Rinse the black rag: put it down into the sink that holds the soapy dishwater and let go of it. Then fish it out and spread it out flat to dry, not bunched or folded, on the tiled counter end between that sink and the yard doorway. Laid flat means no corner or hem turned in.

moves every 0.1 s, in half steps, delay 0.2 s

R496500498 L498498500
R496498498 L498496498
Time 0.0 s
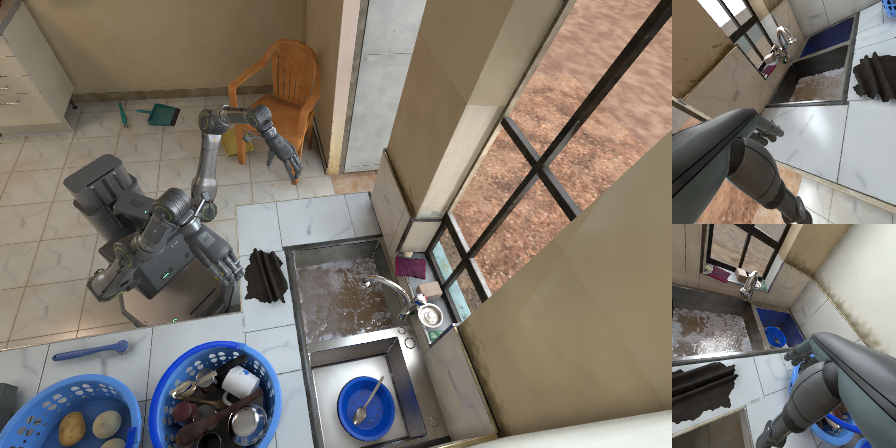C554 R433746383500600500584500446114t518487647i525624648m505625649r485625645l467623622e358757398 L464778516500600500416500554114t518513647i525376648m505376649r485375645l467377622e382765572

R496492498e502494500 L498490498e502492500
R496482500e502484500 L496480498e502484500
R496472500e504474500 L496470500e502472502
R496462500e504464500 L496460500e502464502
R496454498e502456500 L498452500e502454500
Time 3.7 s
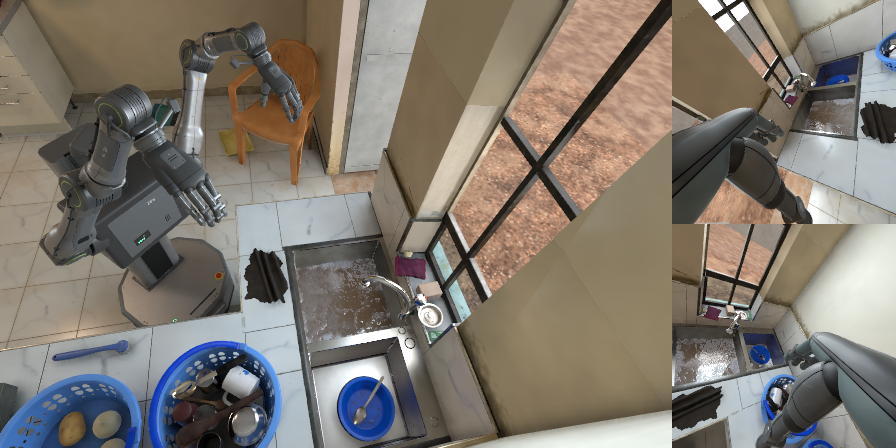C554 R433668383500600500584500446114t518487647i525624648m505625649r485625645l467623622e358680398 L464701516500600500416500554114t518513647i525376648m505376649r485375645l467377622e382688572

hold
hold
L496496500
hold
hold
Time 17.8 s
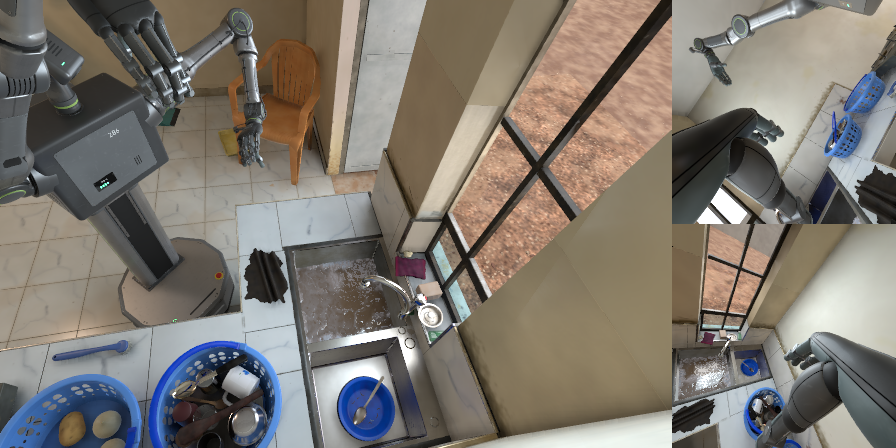C554 R433587383500600500584500446114t518487647i525624648m505625649r485625645l467623622e357598398 L441744490536556426527570566114t518513647i525376648m505375649r485375645l467377622e414674605

L480540516508488498500
L494540510510488502500
L506542504510488504500
L516542500510488506500
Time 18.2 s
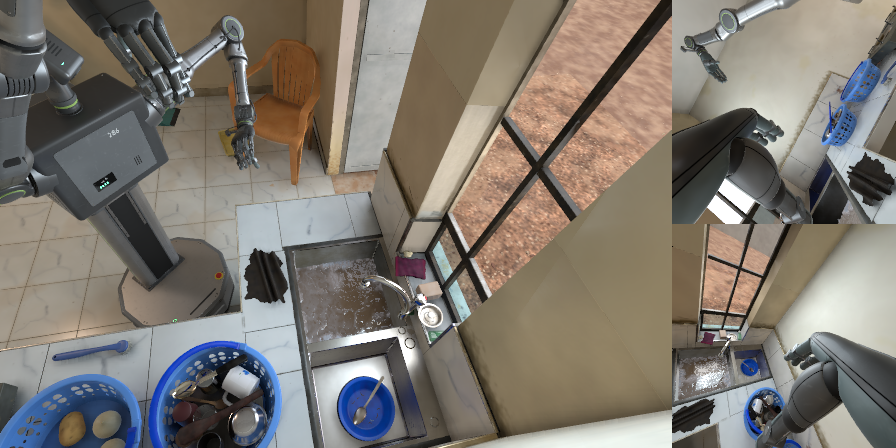C554 R433587383500600500584500446114t518487647i525624648m505625649r485625645l467623622e357598398 L436751494544558431523567571114t518513647i525376648m505375649r485375645l467377622e403685613

L520542498510486506500
L524542498510486506500
L526542496510484506500
L528542494508482508500
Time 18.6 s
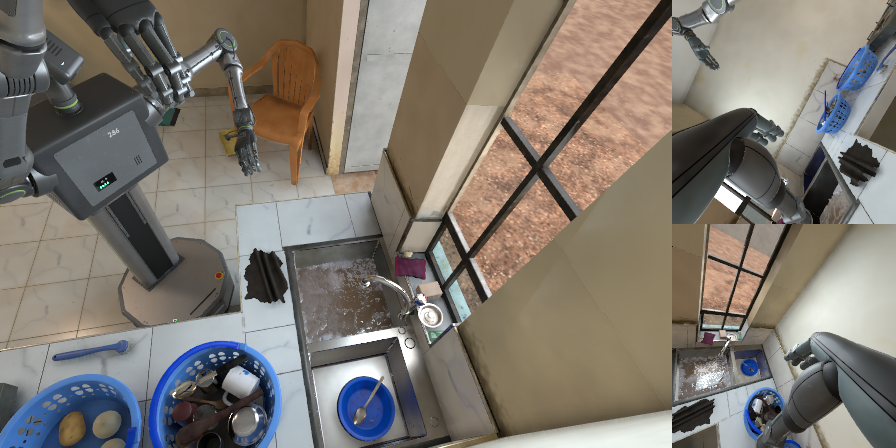C554 R433587383500600500584500446114t518487647i525624648m505625649r485625645l467623622e357598398 L440759495547563438515563576114t518513647i525376648m505375649r485375645l467377622e393701617

L528540492506480510500
L530538492506480510500
L530538490506480510500
L532536488504478510500
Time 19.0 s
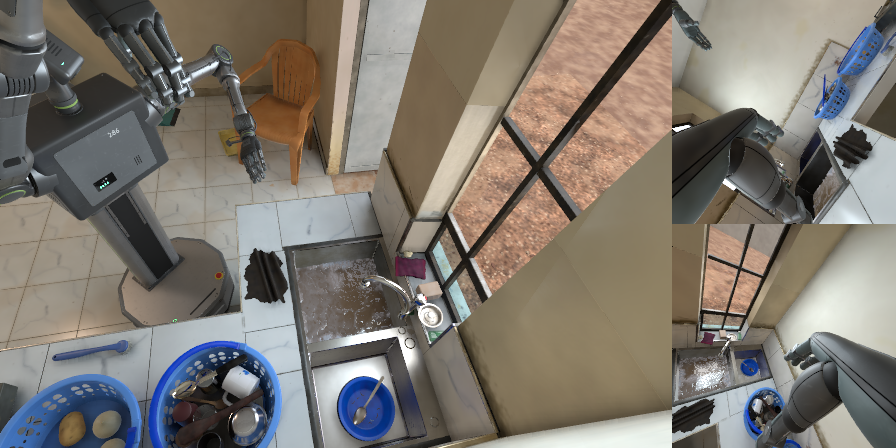C554 R433587383500600500584500446114t518487647i525624648m505625649r485625645l467623622e357598398 L445767494550568446504560580114t518513647i525376648m505375649r485375645l467377622e386718616

L532536486504478512500
L532534484502476512500
L530532484502476514500
L528532482500476514500
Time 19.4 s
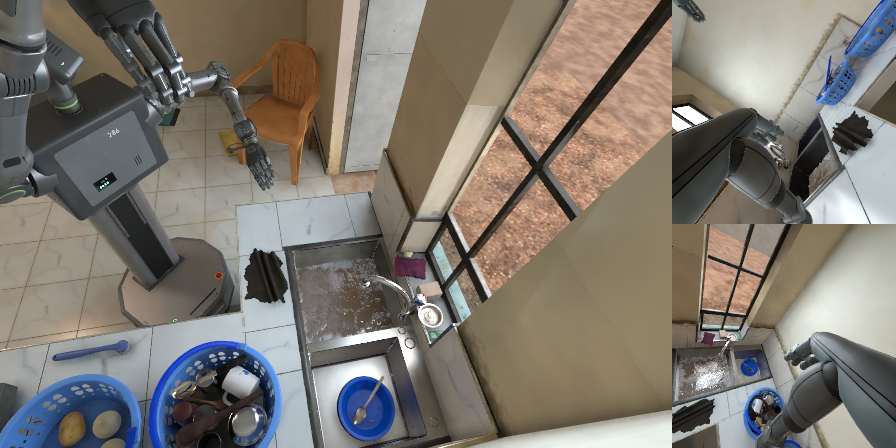C554 R433587383500600500584500446114t518487647i525624648m505625649r485625645l467623622e357598398 L451774493551573454490558581114t518513647i525376648m505375649r485375645l467377622e382735612

L528530480500476514500
L528530478500476514500
L526528476498476516500
L524526474498476516500
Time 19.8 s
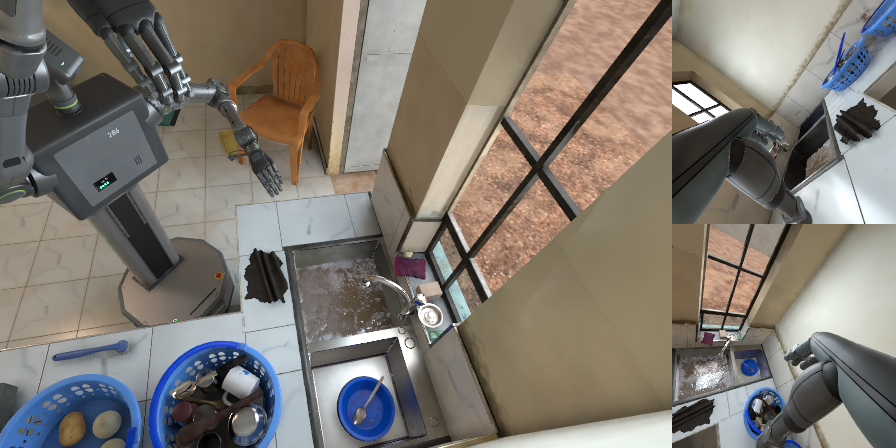C554 R433587383500600500584500446114t518487647i525624648m505625649r485625645l467623622e357598398 L456780490551577462474556579114t518513647i525376648m505375649r485375645l467377622e379750604

L522524474496476516500
L520522472496478516500
L518522472496478518500
L518520470496478518500
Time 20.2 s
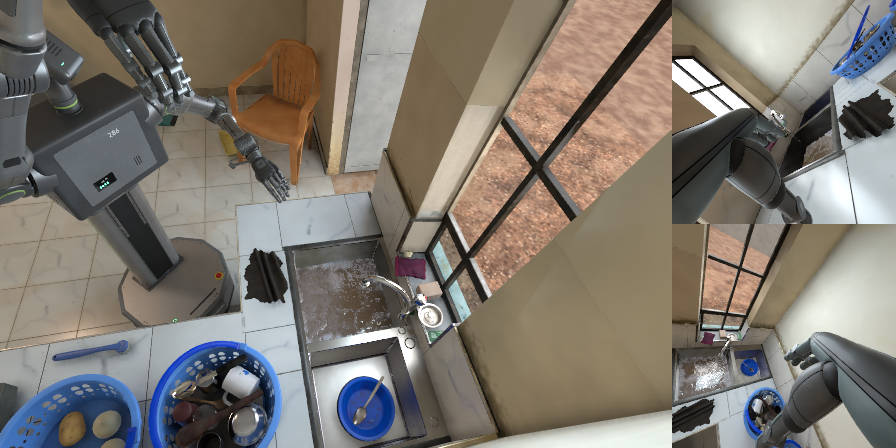C554 R433587383500600500584500446114t518487647i525624648m505625649r485625645l467623622e357598398 L461785486548581467458554573114t518513647i525376648m505375649r485375645l467377622e377765594

L516520470494478518500
L512518468494478518500
L510516466494478518500
L508514464494478518500
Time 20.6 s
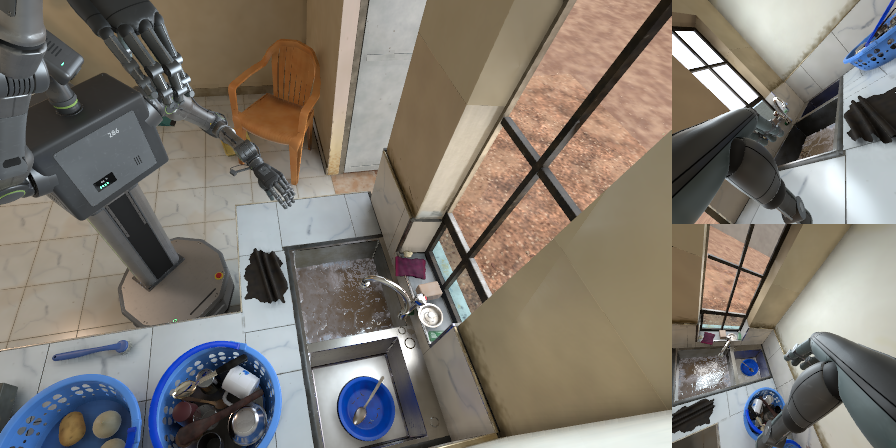C554 R433587383500600500584500446114t518487647i525624648m505625649r485625645l467623622e357598398 L464789481543585470444551565114t518513647i525376648m505375649r485375645l467377622e377776582

L506514464494480518500
L504512464494480518500
L502512464494482518500
L500510464494482518500
